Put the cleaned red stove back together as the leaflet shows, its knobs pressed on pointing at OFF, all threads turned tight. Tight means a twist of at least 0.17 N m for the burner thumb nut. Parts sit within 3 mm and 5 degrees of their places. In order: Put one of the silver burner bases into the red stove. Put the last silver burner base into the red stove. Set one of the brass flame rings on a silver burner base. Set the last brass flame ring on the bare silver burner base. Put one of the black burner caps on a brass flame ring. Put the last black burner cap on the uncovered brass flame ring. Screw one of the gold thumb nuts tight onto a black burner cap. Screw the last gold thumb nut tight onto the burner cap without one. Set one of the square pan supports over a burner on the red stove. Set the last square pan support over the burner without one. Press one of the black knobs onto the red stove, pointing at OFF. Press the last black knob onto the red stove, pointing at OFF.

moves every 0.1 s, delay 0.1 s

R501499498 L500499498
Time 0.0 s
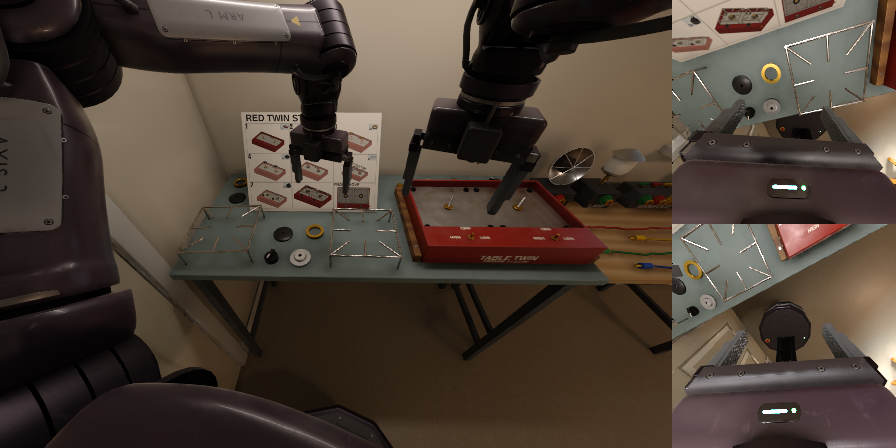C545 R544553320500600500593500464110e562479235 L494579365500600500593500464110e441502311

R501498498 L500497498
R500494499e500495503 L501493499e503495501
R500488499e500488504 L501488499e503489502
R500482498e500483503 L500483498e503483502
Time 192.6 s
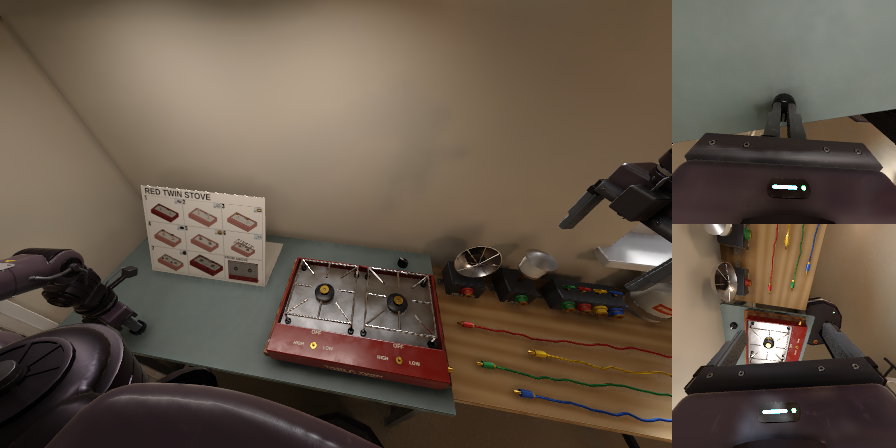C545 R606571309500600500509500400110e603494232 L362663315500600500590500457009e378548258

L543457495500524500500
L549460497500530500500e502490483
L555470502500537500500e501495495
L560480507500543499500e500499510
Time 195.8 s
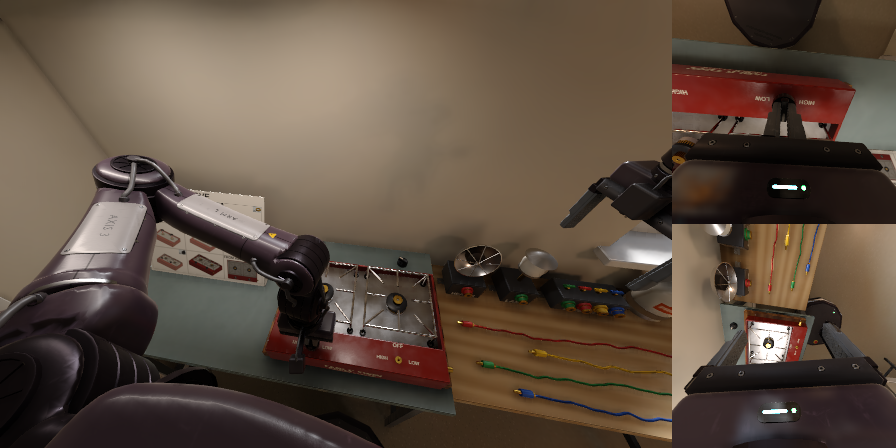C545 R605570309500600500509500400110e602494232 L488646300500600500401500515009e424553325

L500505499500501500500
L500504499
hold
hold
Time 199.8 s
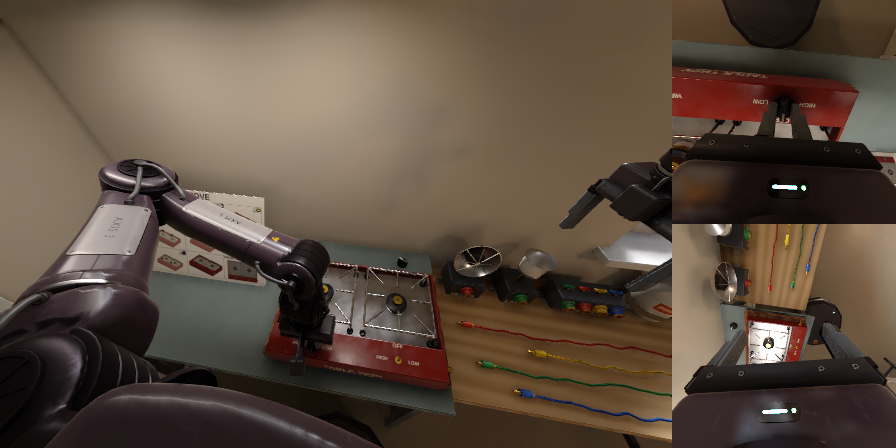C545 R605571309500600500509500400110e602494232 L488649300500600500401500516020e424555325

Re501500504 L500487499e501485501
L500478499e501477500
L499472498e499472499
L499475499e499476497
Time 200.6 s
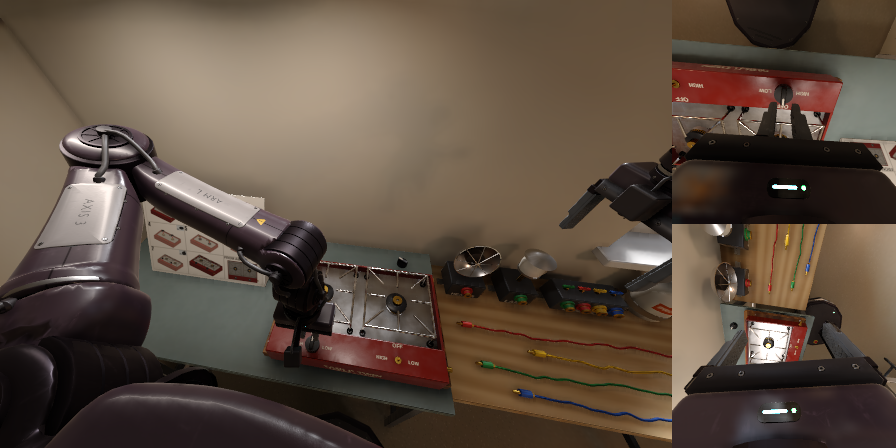C545 R605571309500600500509500400110e603494232 L488636300500600500401500516020e424541324

L500499499
B500500499
B501498490
B502494474
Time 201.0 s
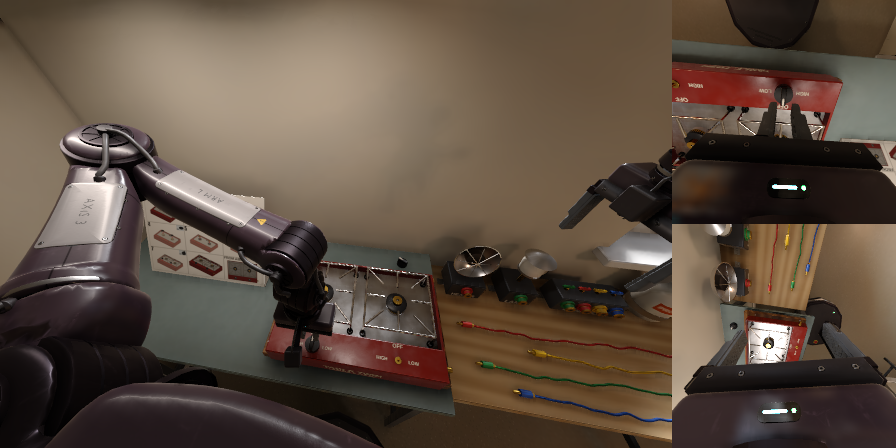C545 R605571309500600500509500400110e603495232 L488636300500600500401500516020e424541324

B503489457
B504486445
B505486439
B505486441
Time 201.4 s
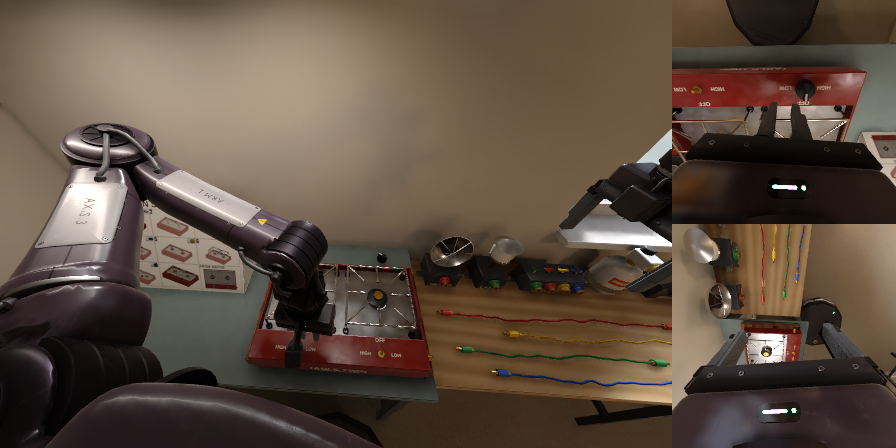C545 R606571309500600500509500400110e604495232 L488636300500600500401500516020e425541324

B504488451
B502492465
B501497482
hold
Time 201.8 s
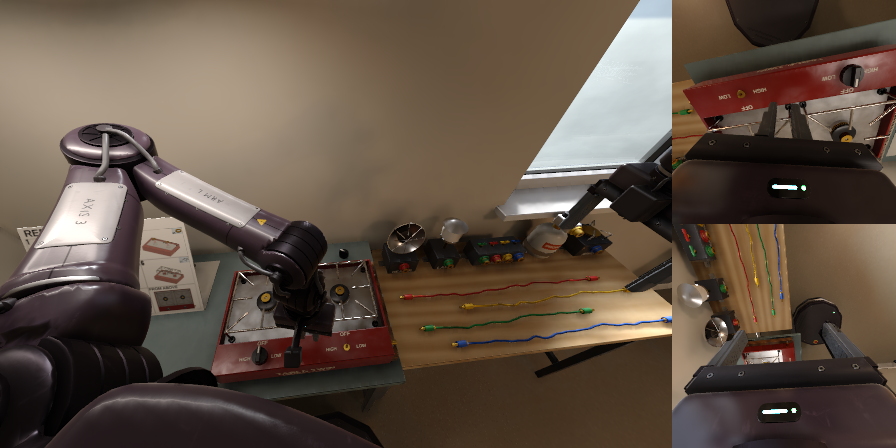C545 R605571309499600500509500400110e601495232 L487636300499600500401499516020e423541324

hold
hold
hold
hold
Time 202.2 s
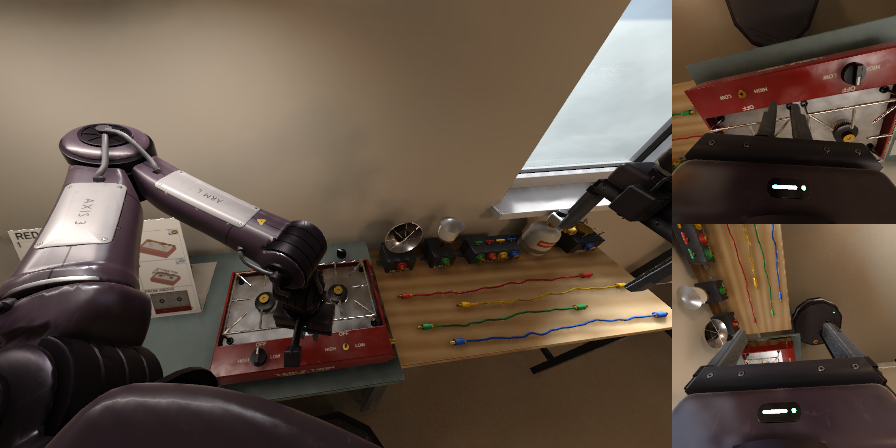C545 R605571309500600500509500400110e603495232 L488636300500600500401500516020e425541324

hold
hold
hold
hold
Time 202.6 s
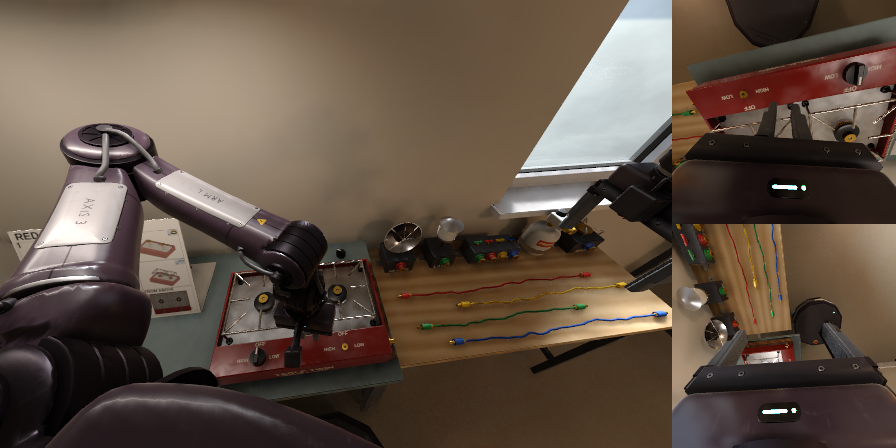C545 R605571309500600500509500400110e602495232 L488636300500600500401500516020e424541325

L502500509500498500503
L506500522501495500500
L510499539503489500500
L513499554504483500500
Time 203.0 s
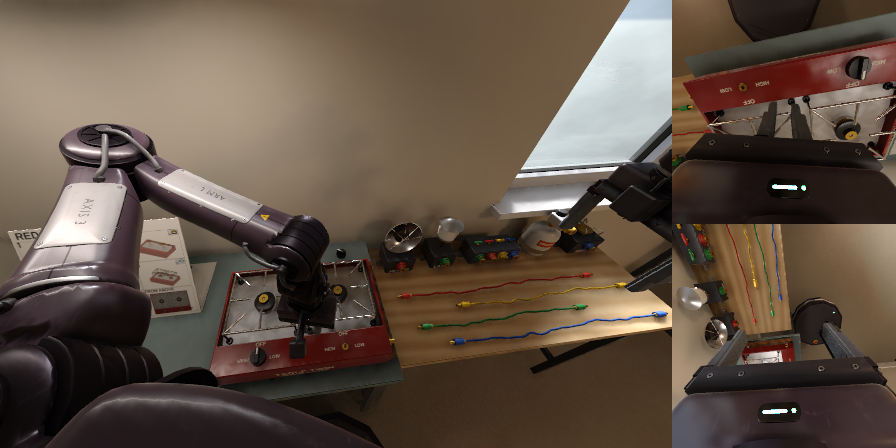C545 R605571309500600500509500400110e603495232 L489636305500600501401500512020e424541324

L514500562505478500500e511499504
L514500564506474500500e519498506
L515500564507470501500e528496508
L515501563507468502500e537492508
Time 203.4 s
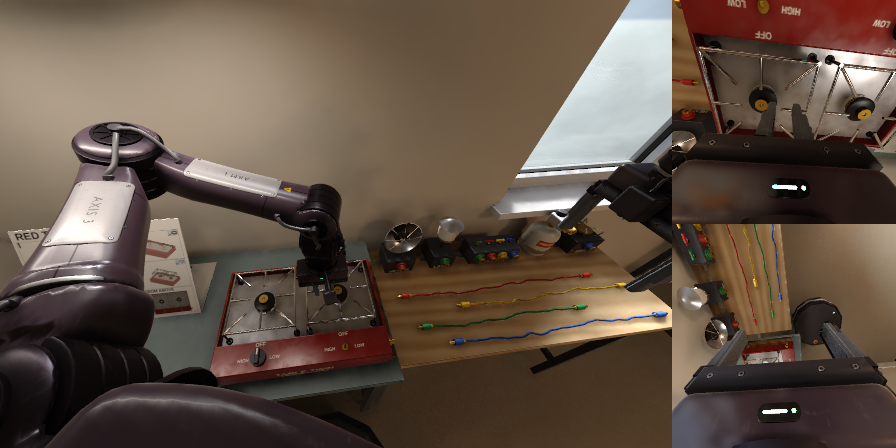C545 R605571309500600500509500400110e603495232 L494636328498600506401499485023e428541326

L514505561507467503500e543497508
L512510559507467504500e548509508
L511518555506471504500e550517506
L511525550505476504500e554521502
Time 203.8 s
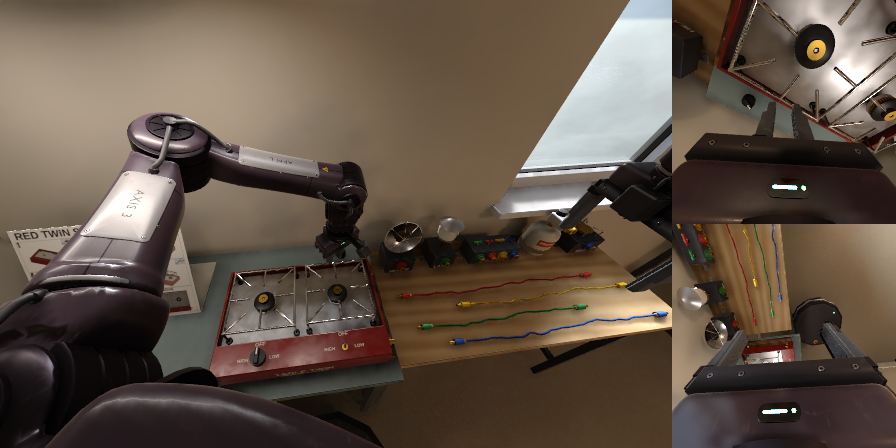C545 R605571309500600500509500400110e602494232 L500638356490599513420499440023e445540329

L509526542504481503500e553523498
L507524533503487502500e545527495
L505522528502489502500
L504521521502492502500
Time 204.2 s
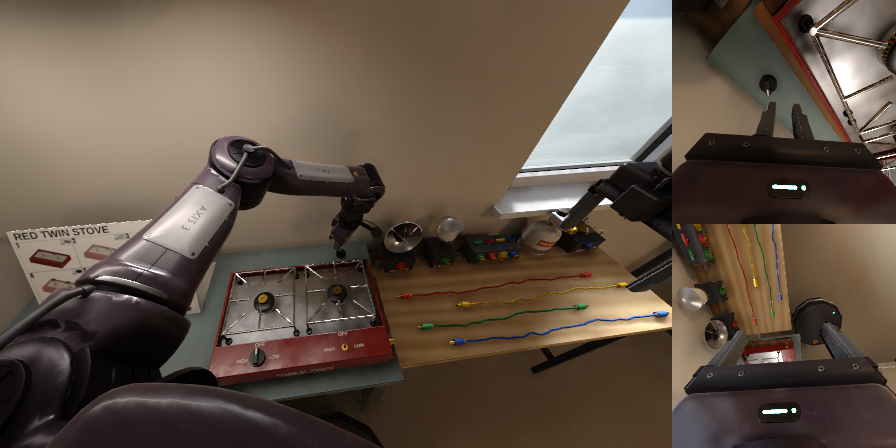C545 R605571308500600500509500400110e602494231 L505649378479597513446499416023e465550329

L504519514502496501500
L502512507501498500500
L500505501
L498500498
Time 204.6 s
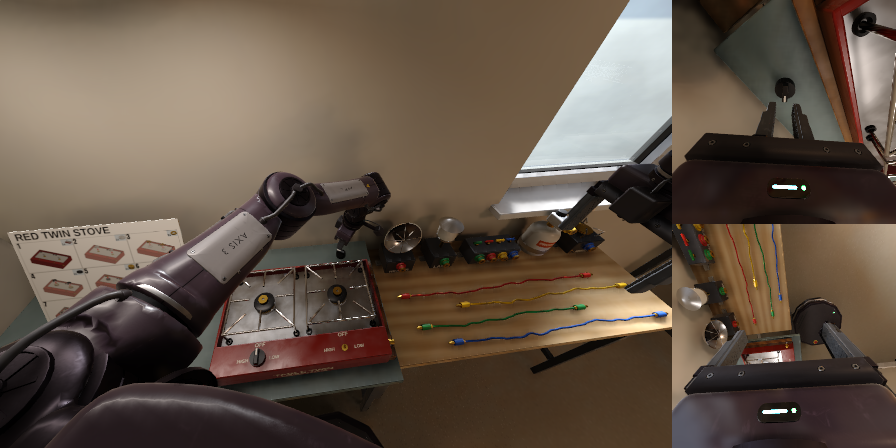C545 R605571308500600500509500400110e602495231 L507658386476596512454500411023e479561324

hold
hold
L498506497
L497515497500499500500
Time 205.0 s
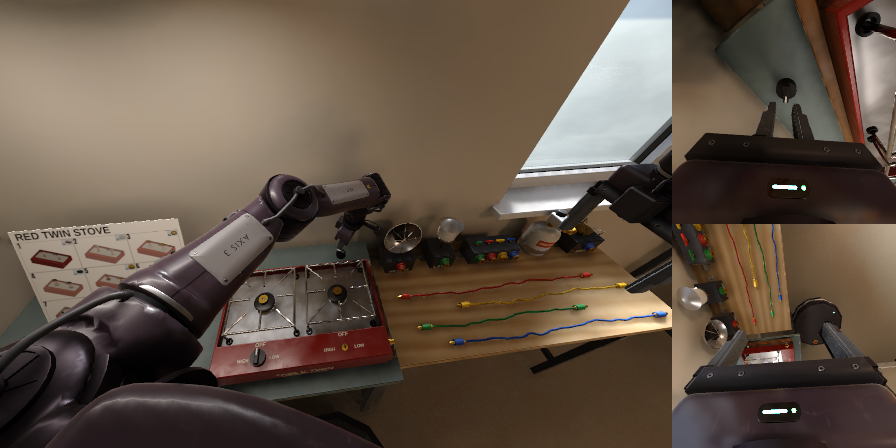C545 R605571308500600500509500400110e603495231 L507658386476596512454500411023e480561324

L497521496500498500500
L497521497e518526485
L498514497e514520488
L498505497
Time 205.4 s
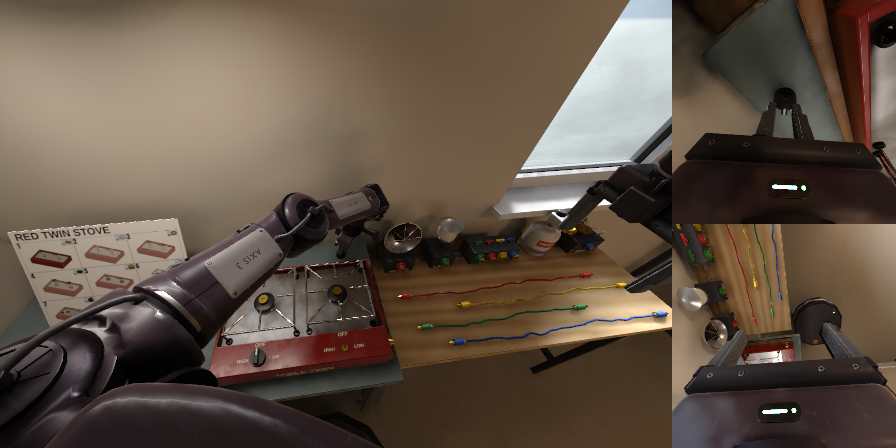C545 R605571308500600500509500400110e602495231 L506665386476596511456500410023e485570320

hold
L497498497501500500477
hold
L497498497500500500500
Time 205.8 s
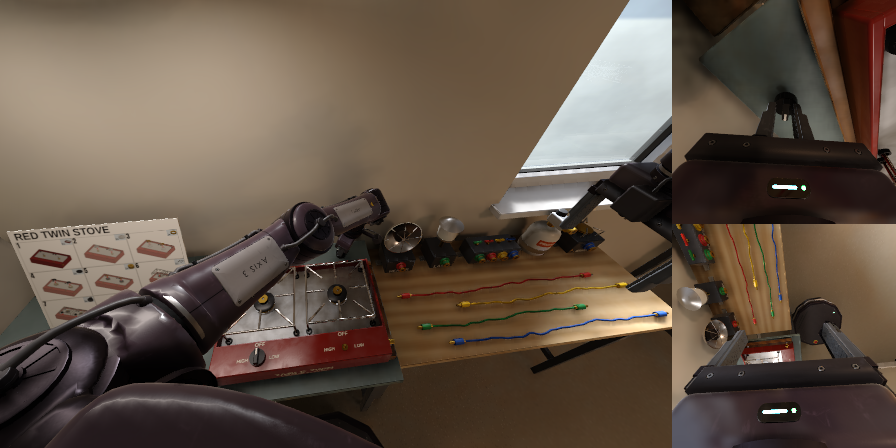C545 R605571308500600500509500400110e602494231 L507668386476596512455500410023e486571319

hold
hold
hold
hold
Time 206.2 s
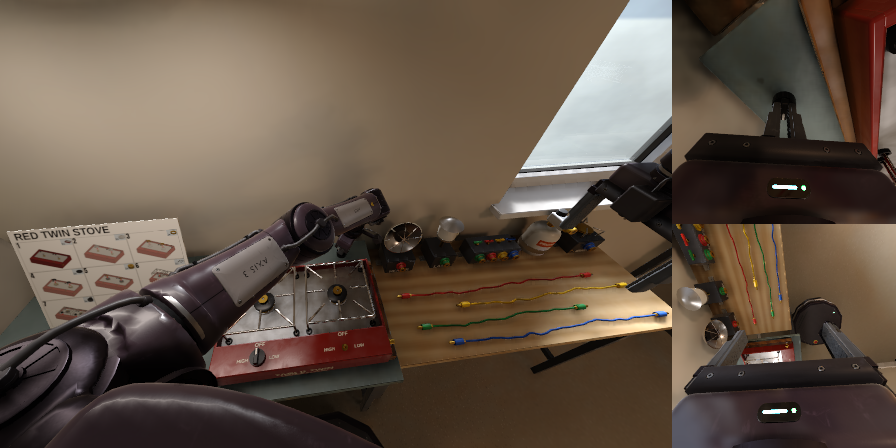C545 R605571308500600500509500400110e602494231 L507668386476596512456500410009e487572318

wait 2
L497497496
L497491496
L496482495
L495471490500503500500
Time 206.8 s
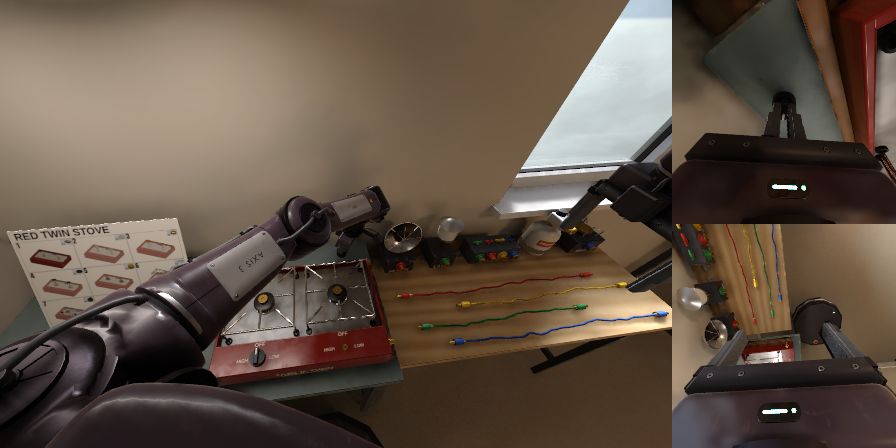C545 R605571308500600500509500400110e602494231 L507665386476596512455500410009e485570320

L497462486500506500500
L498457481499509500500
L499456473499511500500
L500460465500515500500e471460504
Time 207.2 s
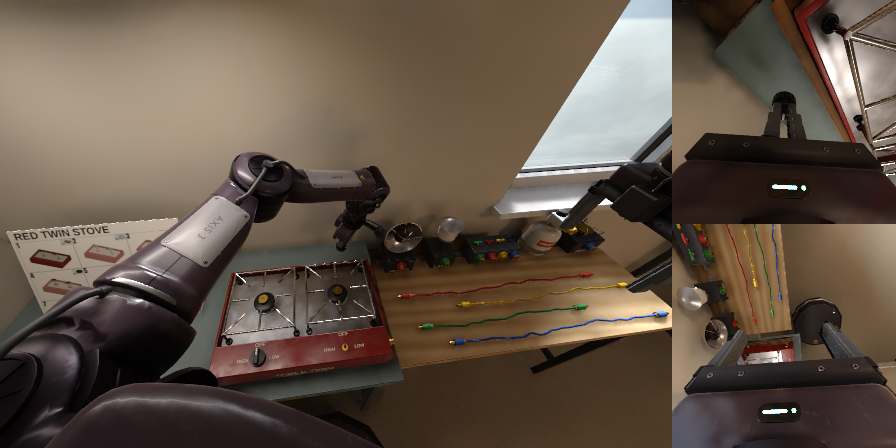C545 R605571308500600500509500400110e603494231 L506649379478596515446501416009e470554328

L500472454499519500500e475465501
L499485446499521500500e476475499
L499494442499522500500
L499500440499521501500
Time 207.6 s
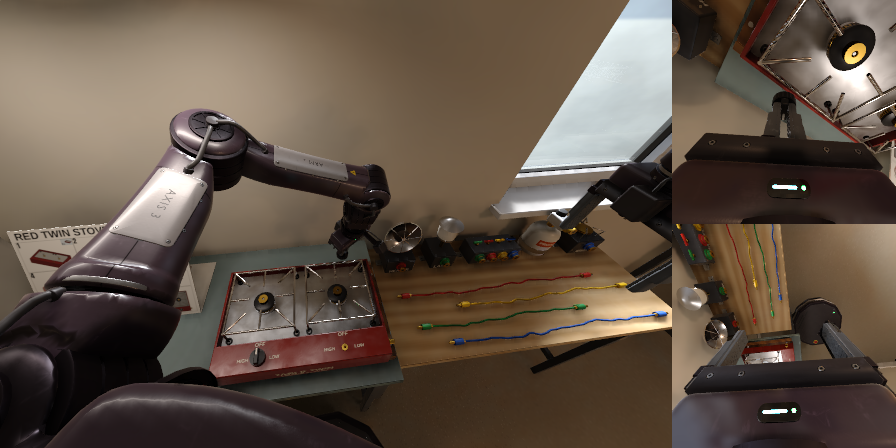C545 R605571308500600500509500400110e602494231 L507638360483596521424501435009e456538329

L500500440499520501500
L500501439499520500500
L501500439499519500500e505495499
L500500440500518500500e518487496
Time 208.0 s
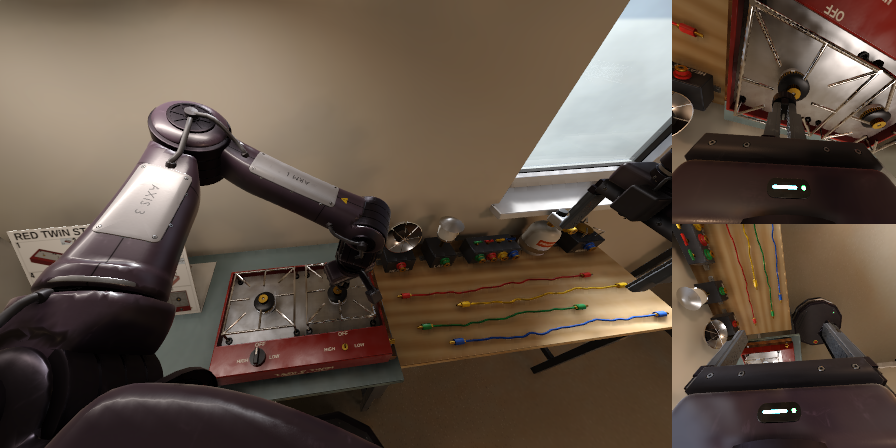C545 R605571309500600500509500400110e602494232 L507638333490596525408500461009e451536329

L500500440500516500500e525487495
L499501442499513500500e526496496
L499504450499510500500e531498494
L499508460499507500500e533496492
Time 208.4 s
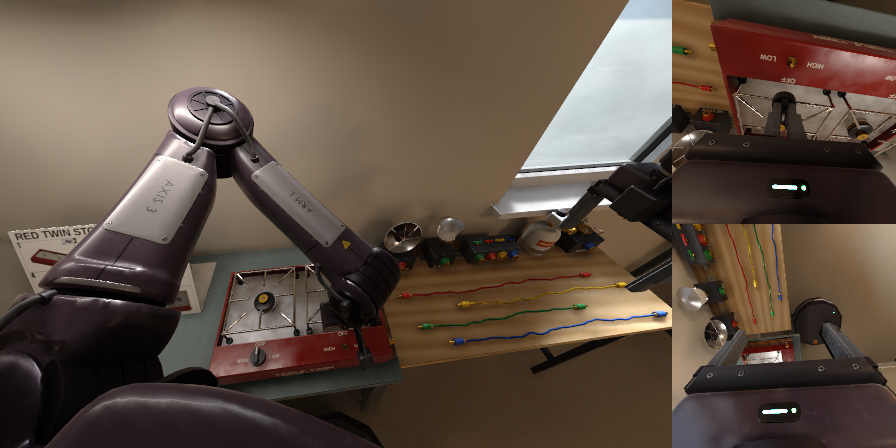C545 R605571309500600500509500400110e602495232 L507638308496596527402500483009e461531327

L499512476e525502494
L499513489
L499508495500500500500
hold
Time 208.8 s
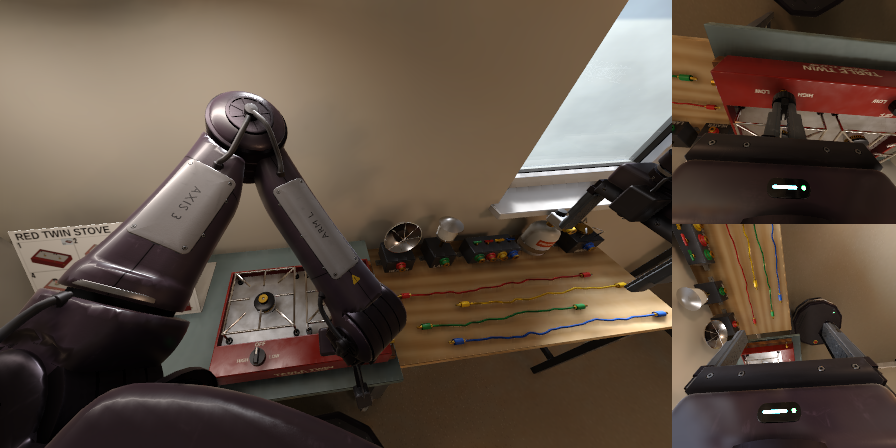C545 R605571309500600500509500400110e602495232 L507644299497596526401500487009e472532325

hold
hold
L499500500
L500501501
L500503502
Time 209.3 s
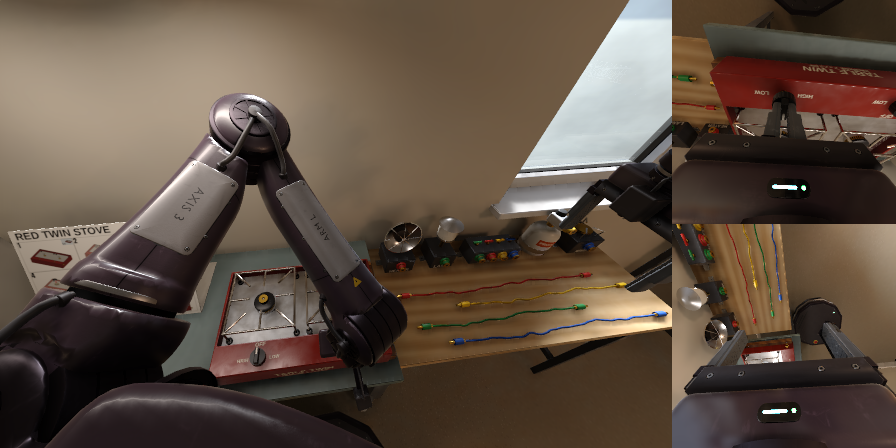C545 R605571309500600500509500400110e602495232 L508644299497596527401500487009e473533325

L499504501
L499505500
L499505499
L499505499
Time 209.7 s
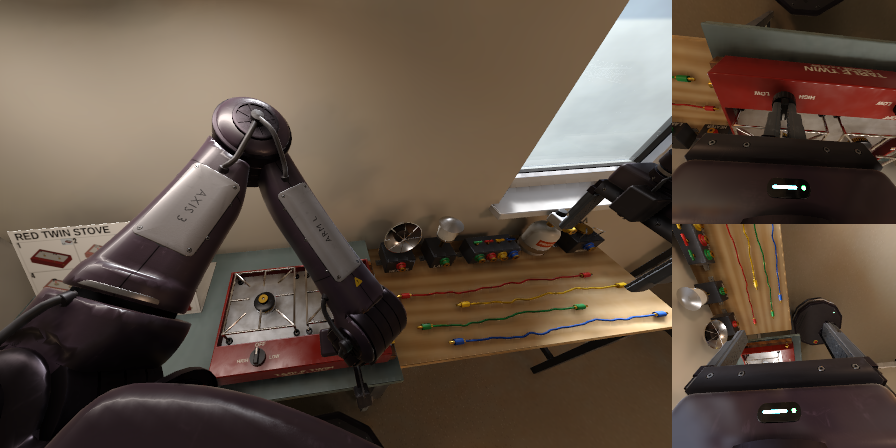C545 R605571309500600500509500400110e602495232 L508646300497596527401500487009e473534325

L499505499
L499503499
hold
hold
